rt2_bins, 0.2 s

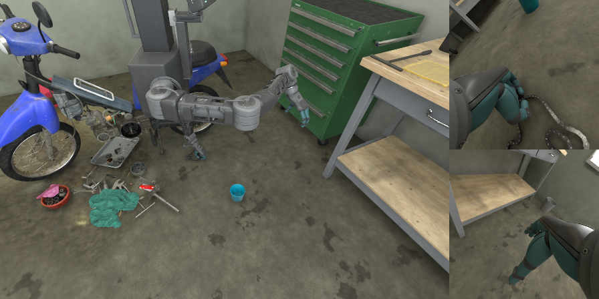R 633 -69 684, 0 10 -100, 67 -74 -7, 96, tips 15 -12 123, 21 106 124, 4 106 125, -13 107 122. L 70 256 -3, -12 5 -99, -92 37 13, 5, tips 17 -32 107, 18 -61 107, 6 -44 74, -10 -40 66. Base. Camera 295 -974 1370, -1 70 -72, 100 2 0

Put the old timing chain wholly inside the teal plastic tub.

0 128 128 128 128 128 128 0 128 128 128 128 128 128 128 128 128 128 128 128 128 127 129 128 127 129 240 128 128 128 128 128 128 128 128 128 128 128 128 128 128 128
